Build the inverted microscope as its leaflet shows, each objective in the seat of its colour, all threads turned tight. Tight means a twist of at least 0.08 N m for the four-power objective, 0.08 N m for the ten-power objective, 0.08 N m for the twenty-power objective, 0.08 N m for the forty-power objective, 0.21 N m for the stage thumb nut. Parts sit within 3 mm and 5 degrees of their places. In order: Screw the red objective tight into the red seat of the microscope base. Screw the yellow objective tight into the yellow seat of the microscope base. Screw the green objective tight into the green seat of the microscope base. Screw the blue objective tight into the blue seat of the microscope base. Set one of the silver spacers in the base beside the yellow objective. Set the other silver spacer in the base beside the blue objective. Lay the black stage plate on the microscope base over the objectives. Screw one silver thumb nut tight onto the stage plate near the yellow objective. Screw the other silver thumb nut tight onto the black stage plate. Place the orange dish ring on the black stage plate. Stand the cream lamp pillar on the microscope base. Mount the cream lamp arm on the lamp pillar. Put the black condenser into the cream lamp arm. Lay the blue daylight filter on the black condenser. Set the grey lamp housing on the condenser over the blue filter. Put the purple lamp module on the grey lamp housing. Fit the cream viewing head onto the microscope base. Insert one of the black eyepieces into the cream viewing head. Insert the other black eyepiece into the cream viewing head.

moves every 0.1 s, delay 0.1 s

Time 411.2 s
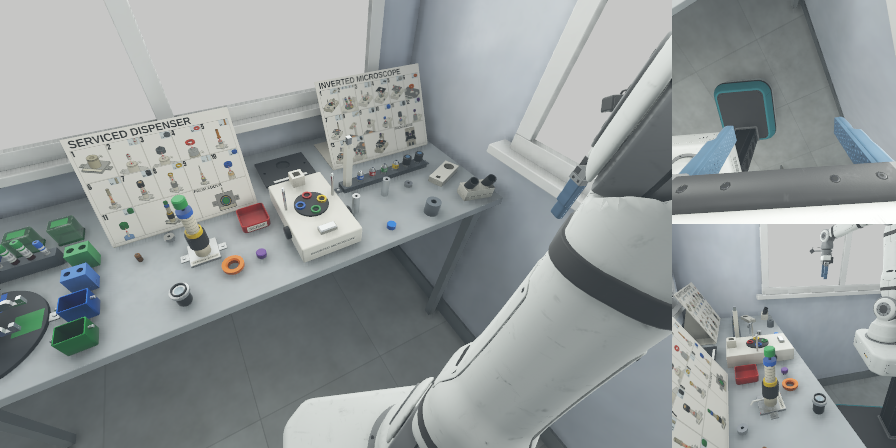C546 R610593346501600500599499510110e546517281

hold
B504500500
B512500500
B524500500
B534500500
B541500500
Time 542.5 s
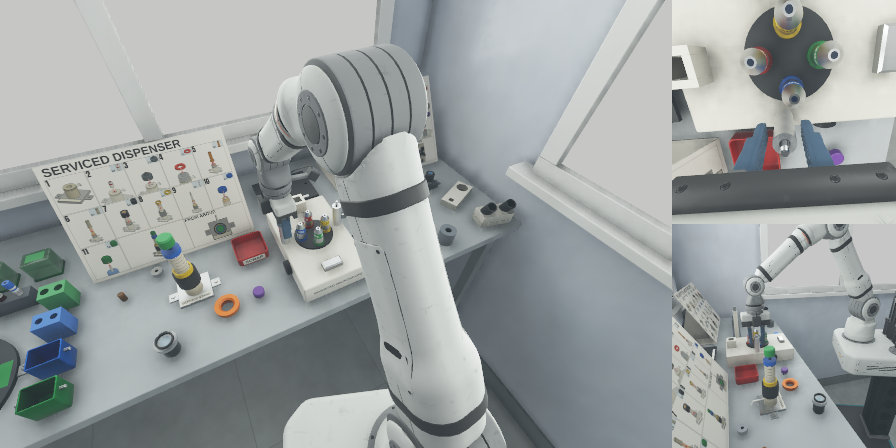C546 R467644383500600500545500410041e505532316

R500460504500500500534
R499456512
R495471532499500500500
R491492552
R489510564498500499500
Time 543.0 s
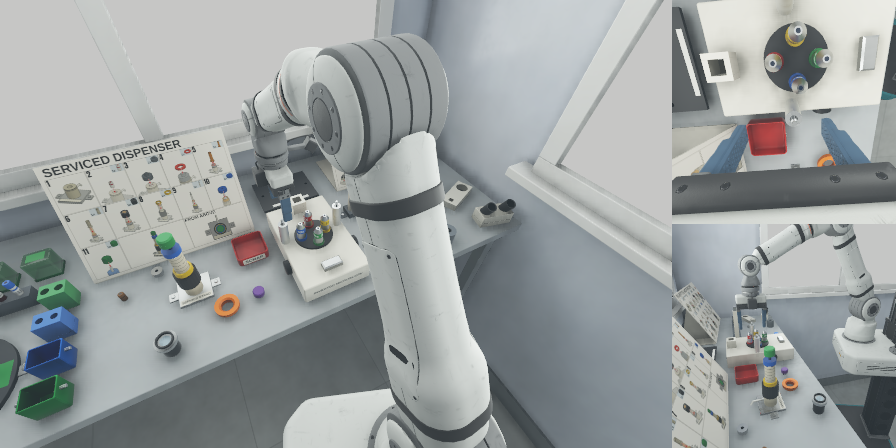C546 R466626390500600500545500410084e507530315

R490515564
R490518561
R491521559
R492526554
R494531549
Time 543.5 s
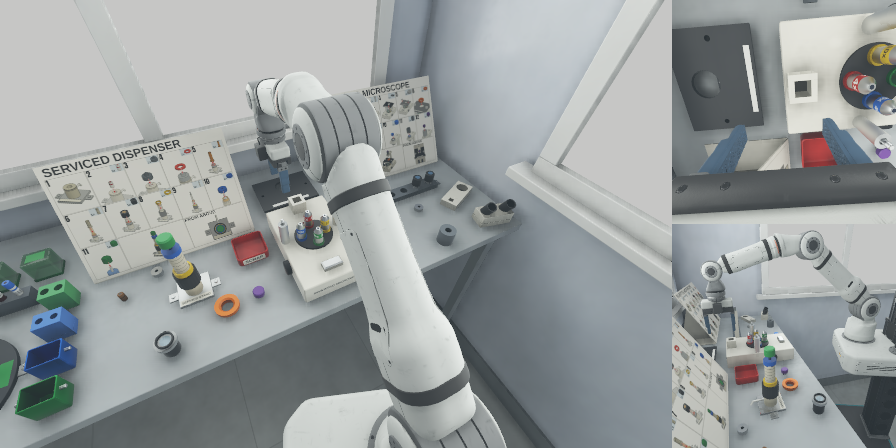C546 R461633421501600498544498410084e499554340

R498542540501501501500
R502552531502501501500
R503551518
R502540508
R501523502
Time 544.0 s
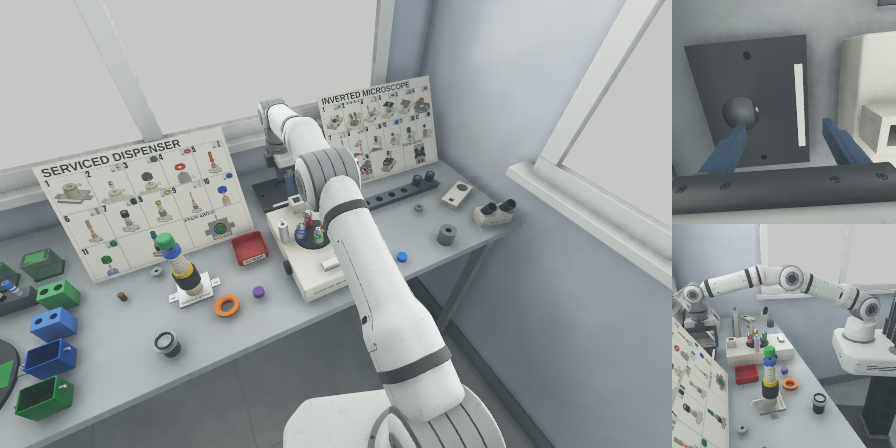C547 R461655439500600499544499410084e496582355

hold
R500500500
hold
R500501500
R502509499
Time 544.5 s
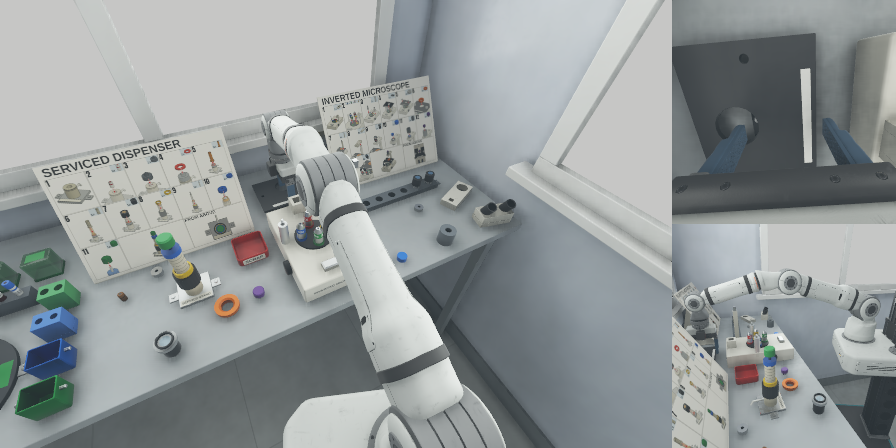C546 R461661440500600500544500410084e496584356

R504516498
R503513498
hold
hold
hold
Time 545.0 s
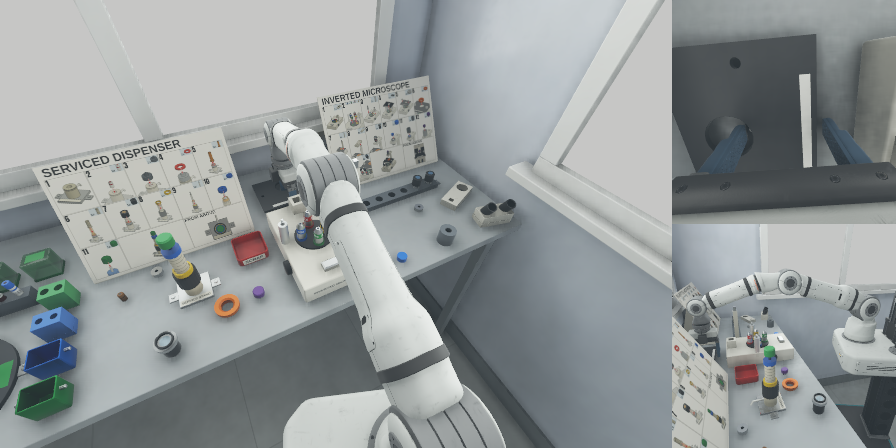C546 R462666439500600500544500410084e496585356

R500500500500500500460
R500499500500500500460
R500499500500500500460
R500499500500500500460
R500500500500500500460
R500500499500500500490
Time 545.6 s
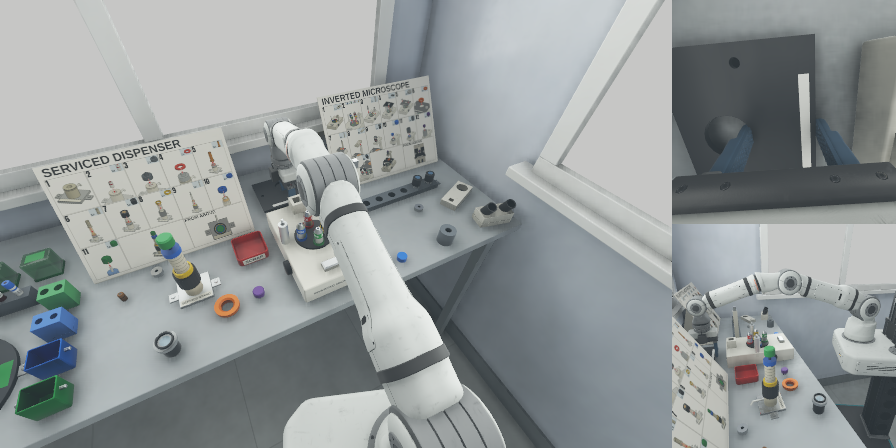C546 R462665439500600500544500410068e496585356

R500497499500500500490
R500483499500500500490
R500465499
R502447494
R506439485
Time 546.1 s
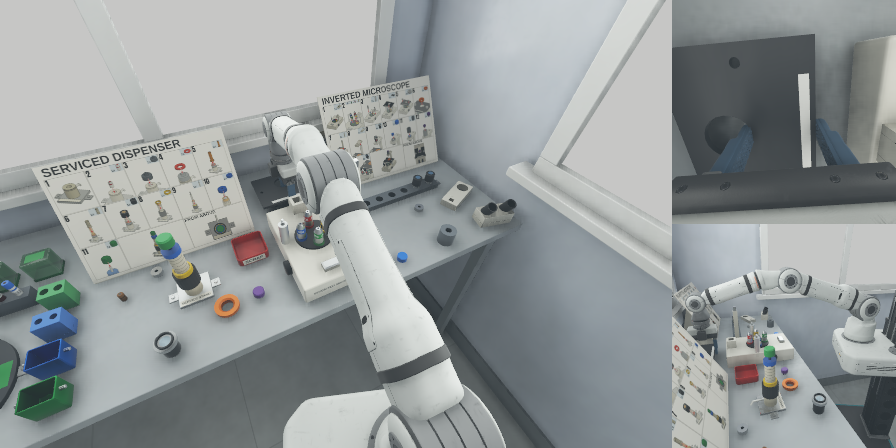C547 R462659439500600499544499410068e497582355

R511442472
R517452461
R522462451
R524469448500499500500
R522480451
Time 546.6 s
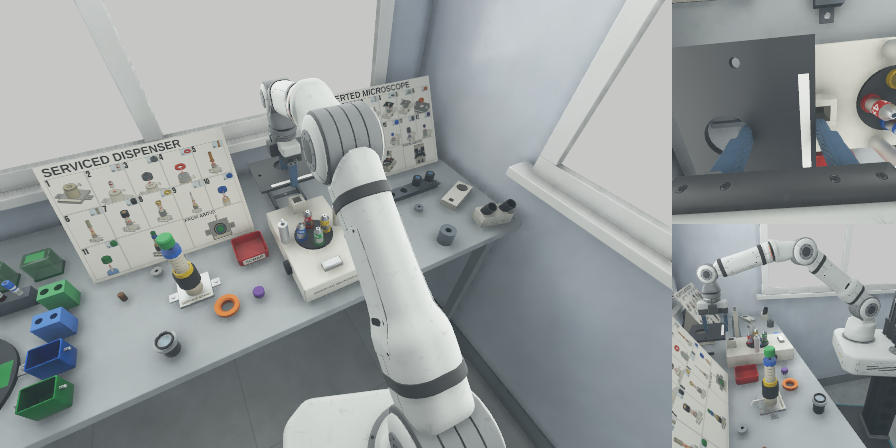C547 R468634424500600500544500410068e503553340

R518490461
R511498478
hold
hold
hold
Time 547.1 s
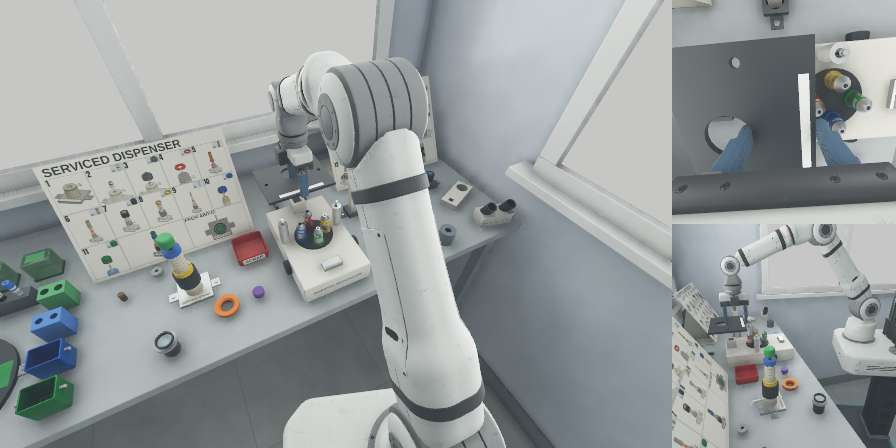C546 R476628408500600500545500410068e509538327

R506501488
R512503476501500501500
R517502467
R519502463
R520503462
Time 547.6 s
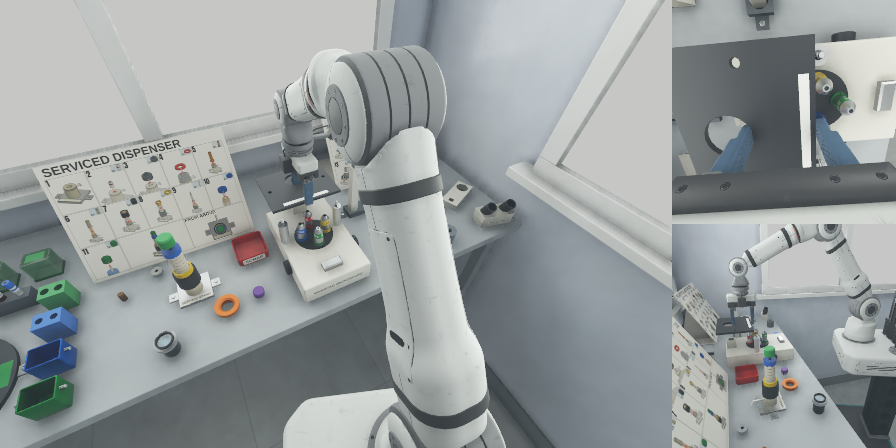C546 R480630400500600500545501410068e511533321

R519503463
R515505471
R510507480
R505508491
R501506497
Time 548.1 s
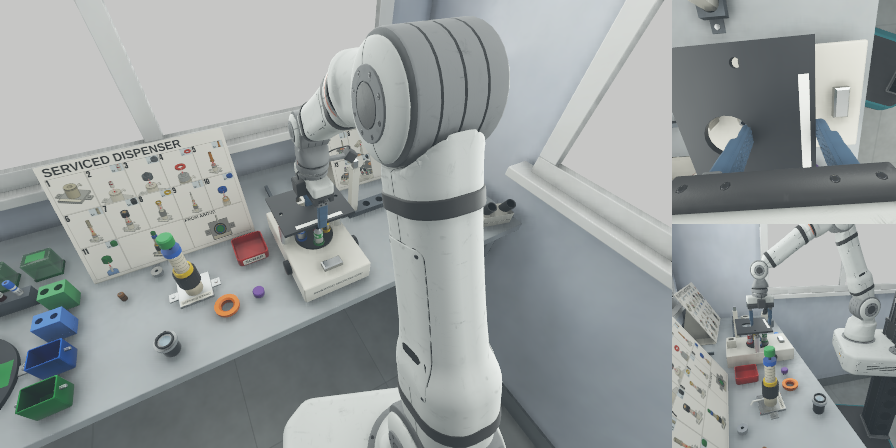C546 R488633384500600500545500410068e517525309

R500506500
R500506500
R501503501
hold
R500501501
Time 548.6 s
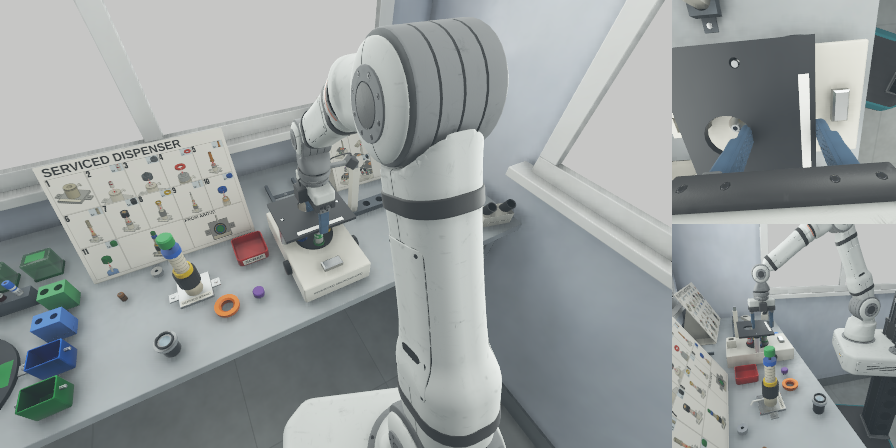C546 R488636383500600500545500411068e516526310

R499501501
hold
R499500499
R500500498
R501500499
R502499500
R501500501
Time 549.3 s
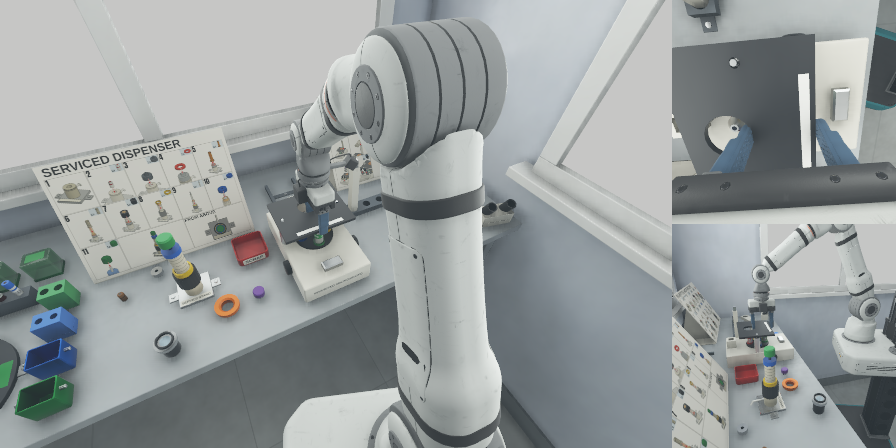C546 R488636383500600500544500410068e516526310

R501503501
R500506500
hold
R500501500
hold
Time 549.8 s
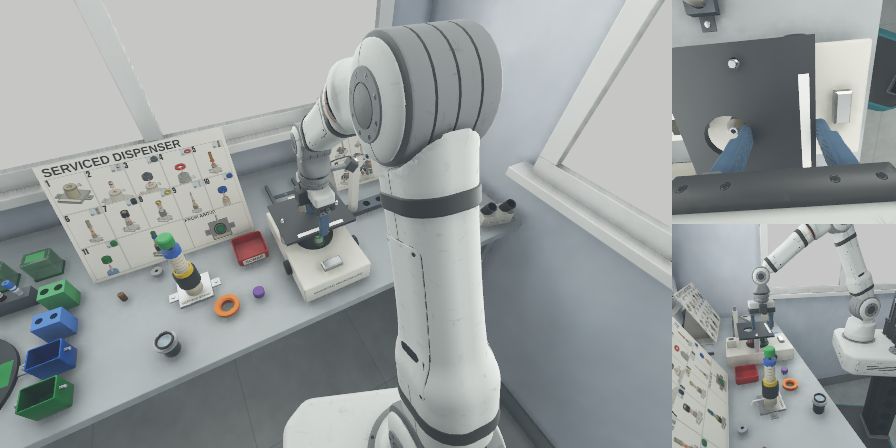C546 R488638383500600500545501411068e516526311

hold
R500501500500500500511
R500500500
hold
R501496500
R502485501500499500500
